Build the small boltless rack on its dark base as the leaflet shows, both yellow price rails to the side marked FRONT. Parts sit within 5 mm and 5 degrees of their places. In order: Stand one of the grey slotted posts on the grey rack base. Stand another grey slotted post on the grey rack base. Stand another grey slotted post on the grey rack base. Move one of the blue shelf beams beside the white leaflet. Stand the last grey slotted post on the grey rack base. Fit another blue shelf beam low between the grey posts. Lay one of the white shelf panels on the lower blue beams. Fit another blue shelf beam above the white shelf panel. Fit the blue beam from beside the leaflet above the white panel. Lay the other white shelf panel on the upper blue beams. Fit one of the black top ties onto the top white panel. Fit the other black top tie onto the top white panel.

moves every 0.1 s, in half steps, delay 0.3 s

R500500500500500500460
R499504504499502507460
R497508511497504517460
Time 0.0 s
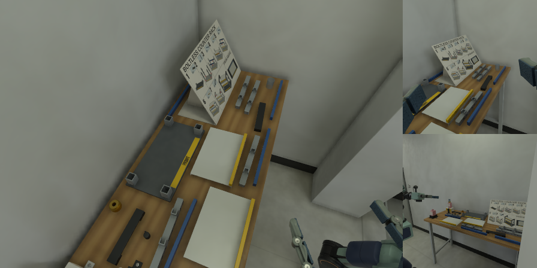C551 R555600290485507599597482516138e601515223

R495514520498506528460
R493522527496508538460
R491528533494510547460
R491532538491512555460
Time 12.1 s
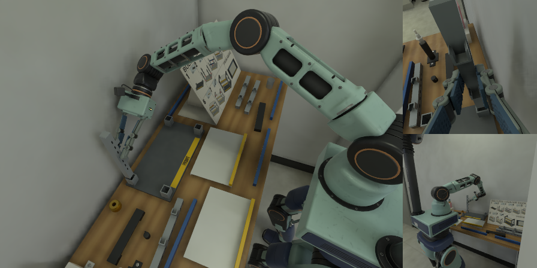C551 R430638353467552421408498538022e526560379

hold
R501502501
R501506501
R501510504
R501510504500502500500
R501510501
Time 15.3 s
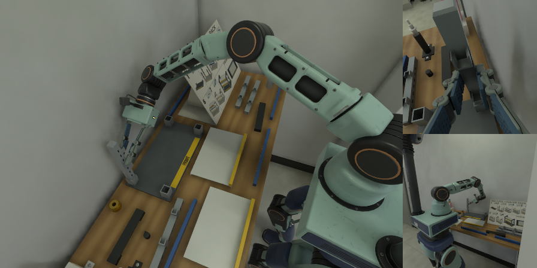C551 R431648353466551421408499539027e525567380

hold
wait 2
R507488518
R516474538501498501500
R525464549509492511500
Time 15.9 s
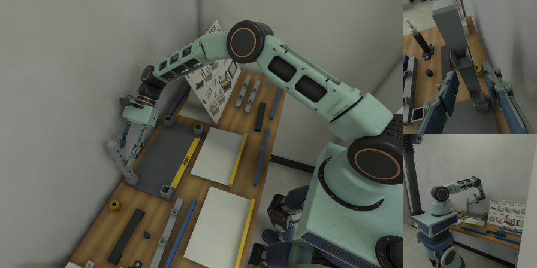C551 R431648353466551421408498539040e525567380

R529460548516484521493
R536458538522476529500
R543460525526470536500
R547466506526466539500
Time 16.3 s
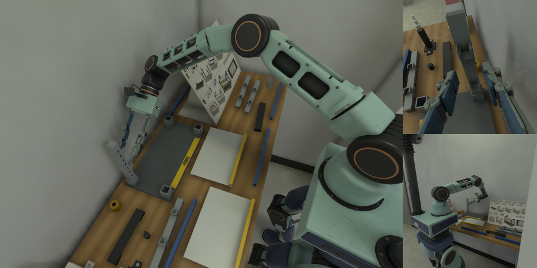C551 R436641362466554423406489533037e529562382

R547472489527464538500
R543480478527464538500
R541486470527462538500
R538496467526460536500
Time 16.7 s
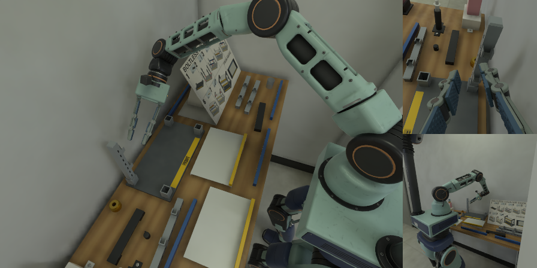C551 R445634364468560426409458505033e538550383

R532502464527460535500
R528506460527460535500
R526508461526460534500
R523510461526458534500
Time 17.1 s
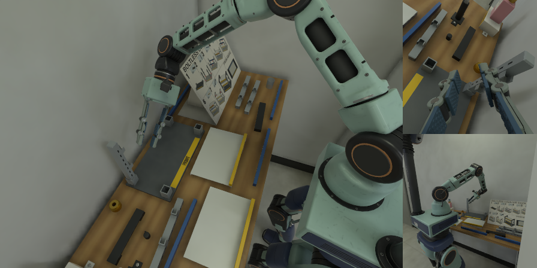C551 R453632357471566431428437470033e545540382

R521514461525456532500
R518516462523456531500
R516518460523456531500
R515518462525456532500
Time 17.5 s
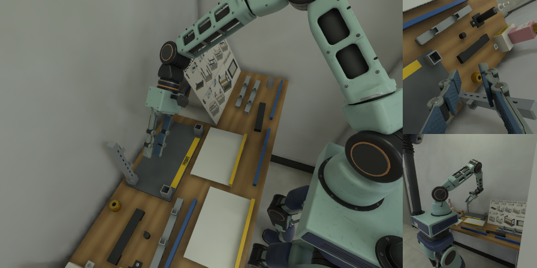C551 R458634349474572436460431439033e548535380

R515518462523456531500
R515522462522454529500e500502503
R511524463520454528500e497504503
R511524463522452527500e491504497
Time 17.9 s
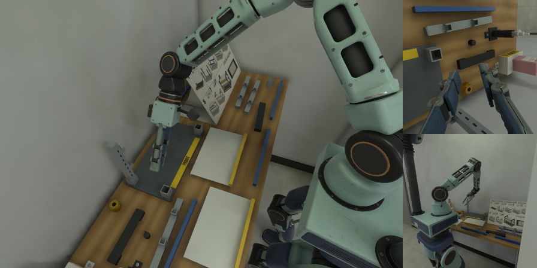C551 R461638340476577441500440420033e549533379

R511526460523450528500e487502493
R509528462522452527500
R509530459520450525500
R506530459519452524500
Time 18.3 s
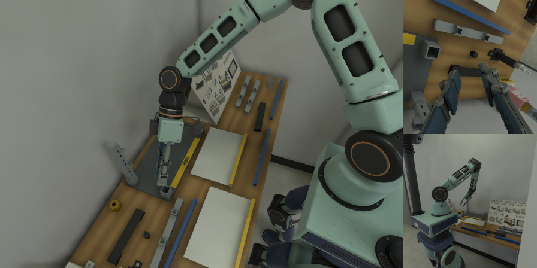C551 R464644332480582447541457419033e548534379

R508532457519450524500
R508534457519450521500
R506536456517452520500
R504534459516458518500
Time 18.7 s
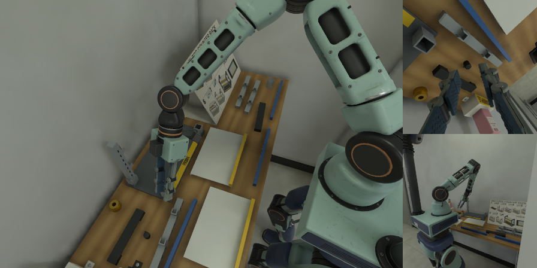C551 R466652322484587453578482440033e543535377

R504530465513466515500
R505524472510474510500
R504518479506484506500
R503510489503492503500
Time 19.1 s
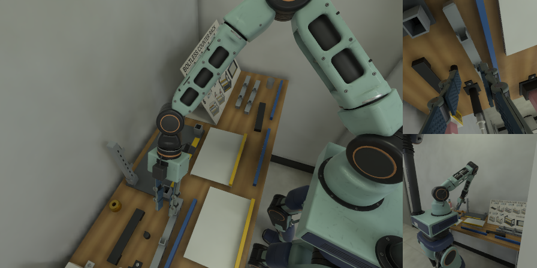C551 R466658314486589458593497462033e536537372

R501504493
hold
R500500500500500500500
hold
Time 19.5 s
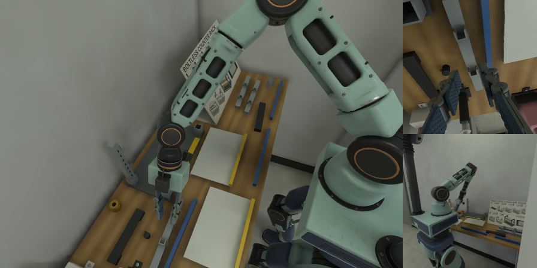C551 R467661311487590459595500470033e533538370

hold
R497524494
R497548489
R496564485
R496564485
R497554486
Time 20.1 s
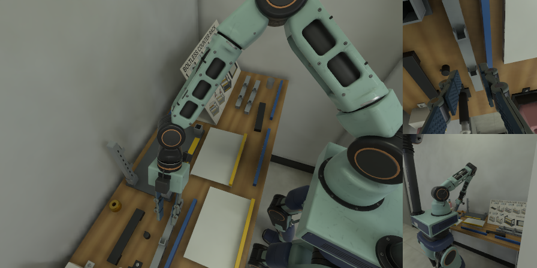C551 R467664310487590459595500470033e530541370

R497540492501500501500
R499526496
R499516496
hold
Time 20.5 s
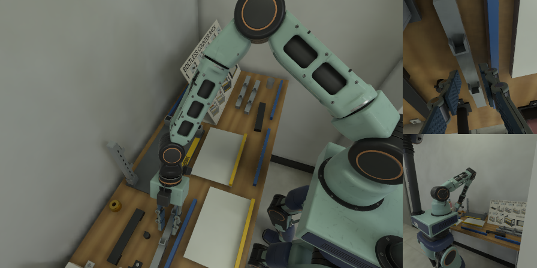C551 R466677307487590459595500470033e523549368

hold
hold
R500500500500500500467
hold
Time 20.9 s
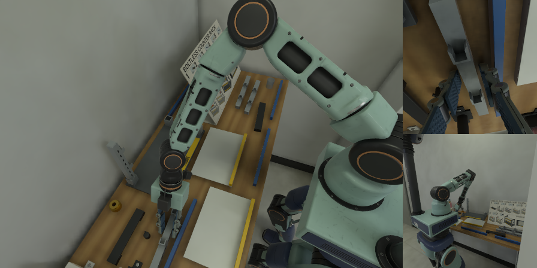C551 R465680306487590459595501470033e522550367

hold
hold
hold
hold
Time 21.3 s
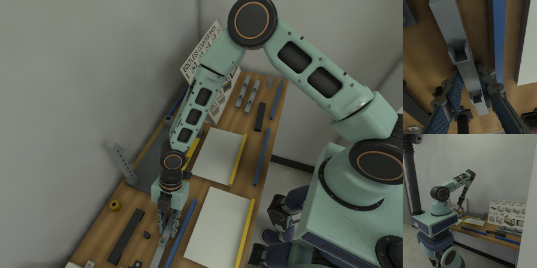C551 R466680306487590459595501470022e522550367

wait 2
R501476499
R501450499
R500432503504500499500
R502426510510500496500
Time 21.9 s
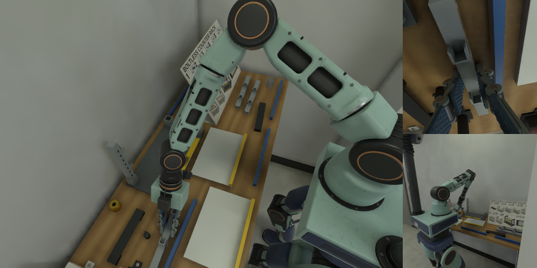C551 R466680306487590459595501470021e522549367

R505426527520500491500
R509428545528500488500
R512430568538500487500
R517436583545502482500
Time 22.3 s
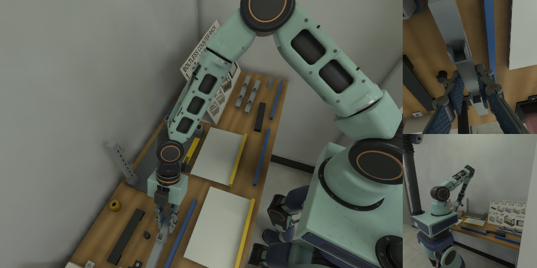C551 R466665307488593464595501470021e528535361

R518442593551502479500
R520448603556502479500
R521458604559502479500
R523462609560502478500
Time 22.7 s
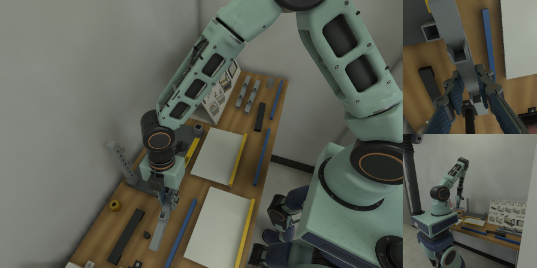C551 R469651323499600493595499469021e533522346

R523468609559502479500
R524474610561500481500
R524478610561500481500
R524482610556500482500e456538482
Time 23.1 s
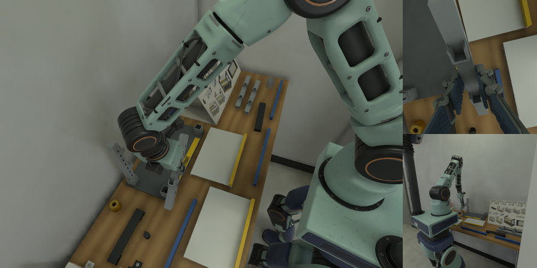C551 R475641348516591539594497466021e530521335

R524486613553500482500
R524492613548500482500
R524496610542500485500
R521500604532500490500
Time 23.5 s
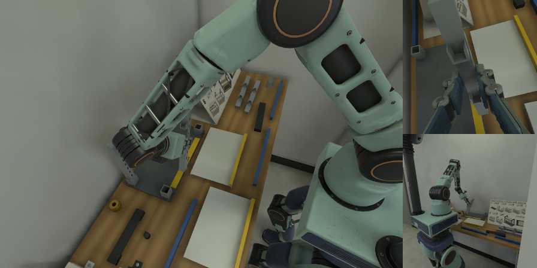C551 R480637368526568568594499465021e521528331

R520504592520500494500
R517506575
R512506554
R509504537
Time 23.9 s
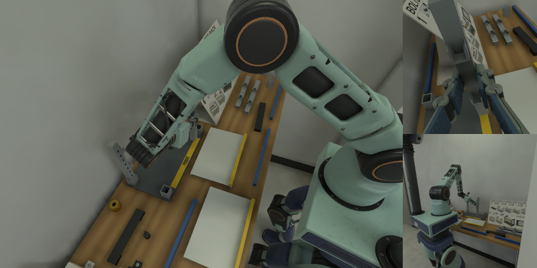C551 R484637391532544584593500464021e515536332

R503502520
R502500510
hold
hold
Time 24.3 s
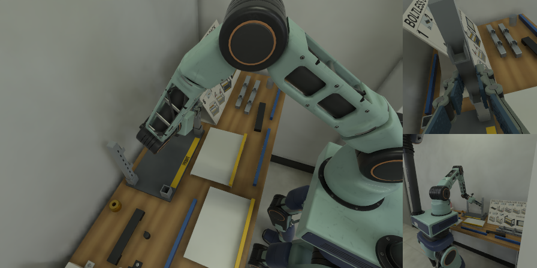C551 R487638402532543584593500464021e515536336

hold
R500502500
R501508501
R501510501
R500510500
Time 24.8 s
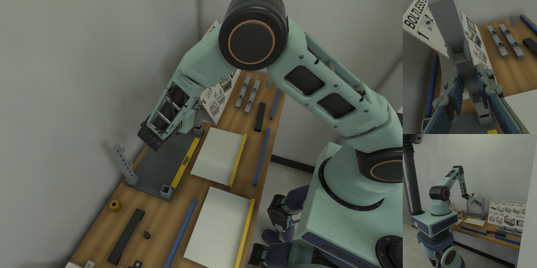C551 R487638402532543584593500464021e515536336

R500510500
R500510500
R499510501
R500510500
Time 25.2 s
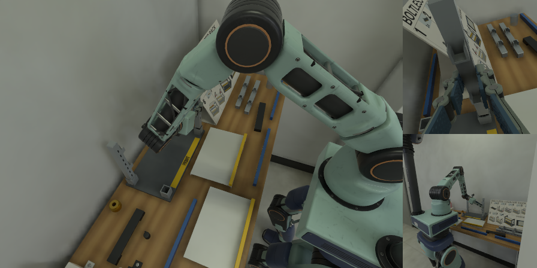C551 R487640403532543584593500464021e514538336

R500510500
R500510500
R500510500
R500510500
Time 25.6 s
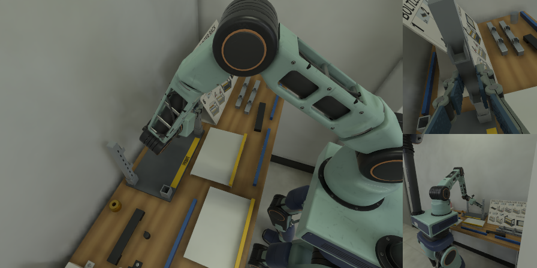C551 R487643403532543584593500464021e513540336

R500510500
R500510500
R500510500
R500510500
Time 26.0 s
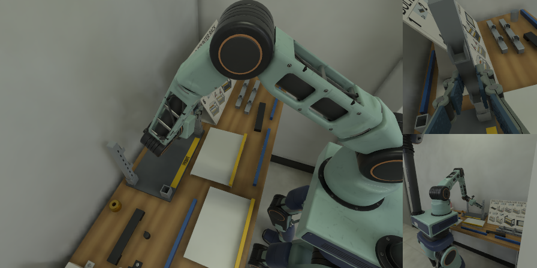C551 R487645403532543584593500464021e512541337

R501510499
R500510500
R500510500
R500508500
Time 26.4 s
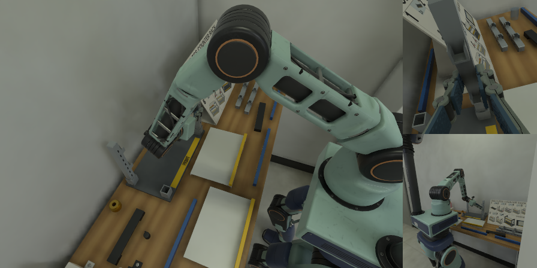C551 R487648403532543584593500464021e511543337

R500508500
R500508500
R500508500
R500506500
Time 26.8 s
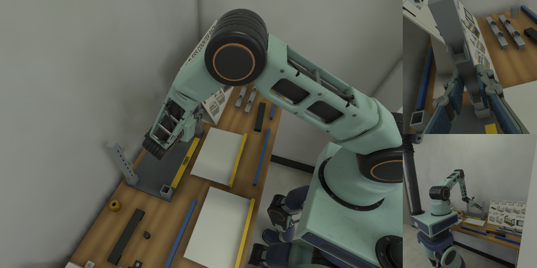C551 R487650403532543584593500464021e510545337

hold
hold
R500500500500500500500
hold
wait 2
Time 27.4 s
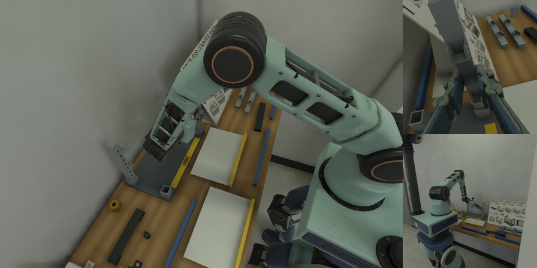C551 R487650403532543584593500464021e510545337

R499500501500500500519
hold
hold
hold
hold
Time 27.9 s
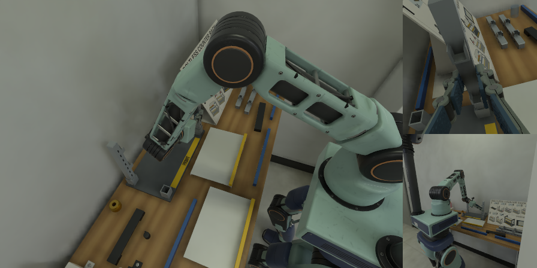C551 R487650403532543584593500464024e510545337

hold
hold
R493494479
R485484458501500501500
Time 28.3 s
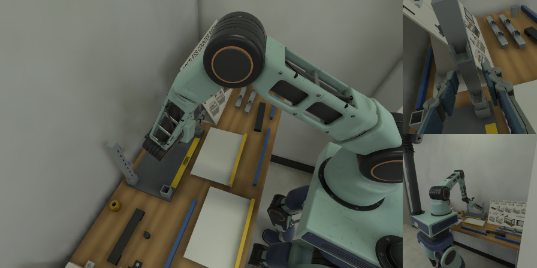C551 R487650403532543584593500464041e510545337

R482472447502504510500
R491466449502510518496
R505454457503516528500
R518446467505520535500
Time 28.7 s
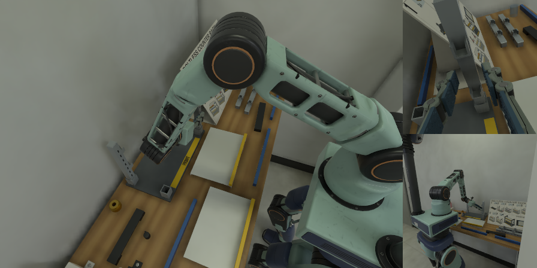C551 R485648397532543585593502464041e510543333

R534440480505526544500
R548440494506532548500
R555450512505534549500
R558464526505536549500
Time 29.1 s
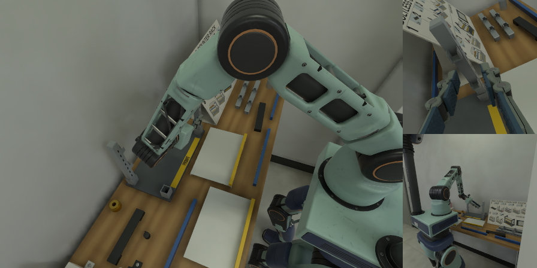C551 R486637388531548582585524454037e519531329

R556480537505538549500
R553496546506540551500
R545510549506540548500
R539516549506542545500
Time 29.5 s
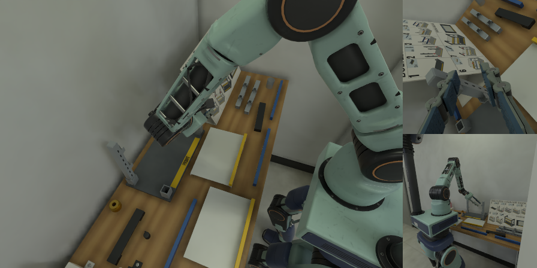C551 R498627392531557576556554437037e532518331

R535522550505542544500
R533526552506544545500
R528530549506544542500
R526532548506546542500
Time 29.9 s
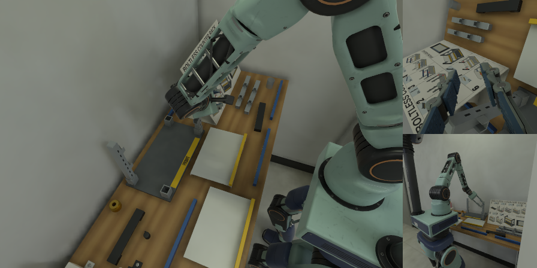C551 R509631404531566568506570429037e537515335

R525534549506546542500
R525534549506546542500e502510538
R523536551505548541500e501512540
R523536551505550538500e498516537
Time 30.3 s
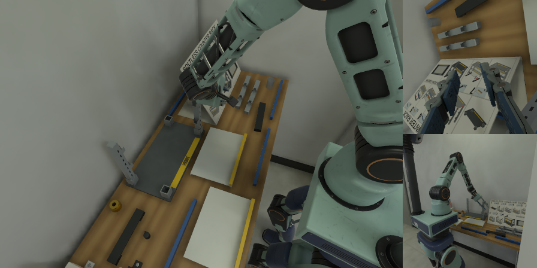C551 R514636414531572562466569436037e537517341

R523536551505550535500e495520540
R525536552505550535500e498522542
R529538556506552534500e499524547
R529540559505554532500
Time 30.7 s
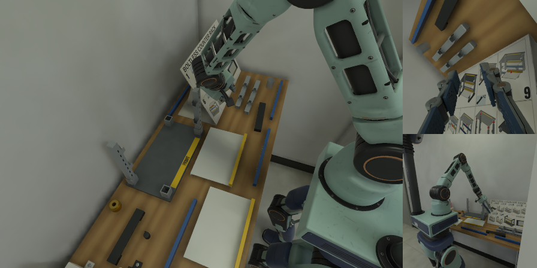C551 R520645426530580552423553463037e536520350

R531538560505552530500
R535536562506550528500
R533530557505544524500
R531524552503536520500
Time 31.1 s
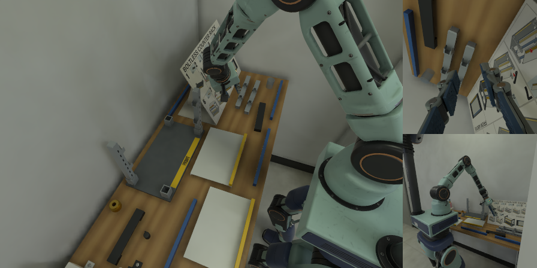C551 R525653437529585544406534496037e536527361

R525518541502526513500
R517512528503518508500
R510506515501510504500
R506502506
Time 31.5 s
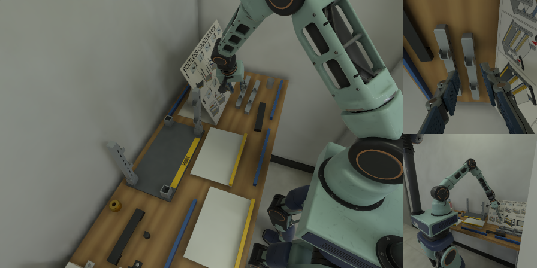C551 R533659449528589537405519527037e539532371

R501500501501500501500
R500500500
R500500500500500500500
hold
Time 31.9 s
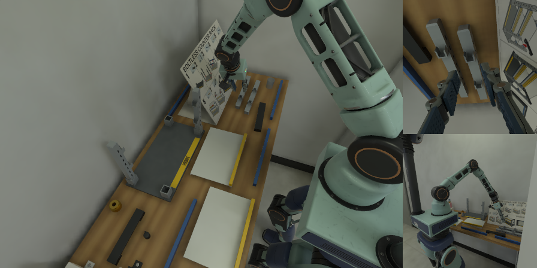C551 R535661452528589535407516533037e540534373

R500500500
R500504500
R504522504
R509544511
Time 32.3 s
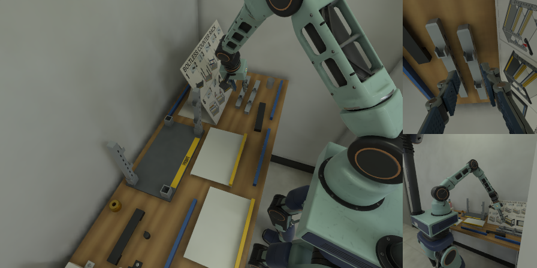C551 R535661453527589536407515533037e540534373

R512560517
R512564517
R509554511
R507540507
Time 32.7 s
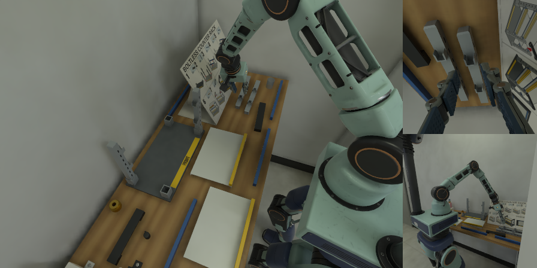C551 R536667454528589536407516533037e538540376

R504526504
R501514504
R500506503
R501502501
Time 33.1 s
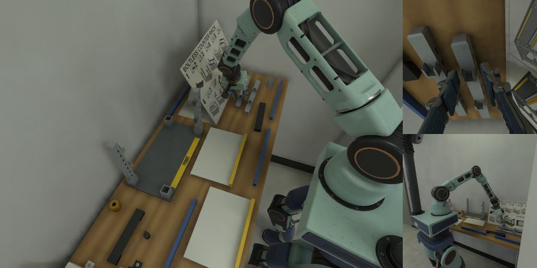C551 R538678456528589535407516533037e536547380

R501500501500500500464
hold
hold
hold
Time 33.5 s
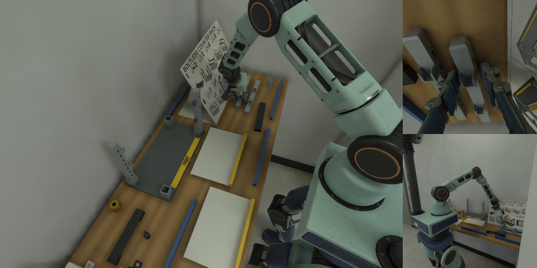C551 R538679457527589536407515533037e535547380

hold
hold
hold
hold
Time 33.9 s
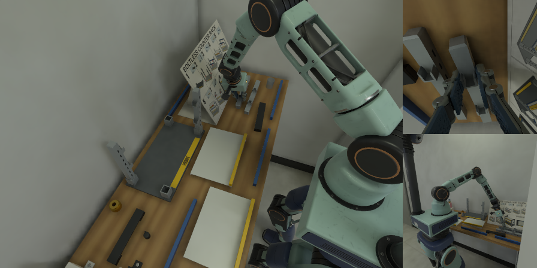C551 R538679457527589536407515533022e536547380

R501478499
R501454499e520466491
R499434499e525454485
R496428493e522450477
R488430480e515450467
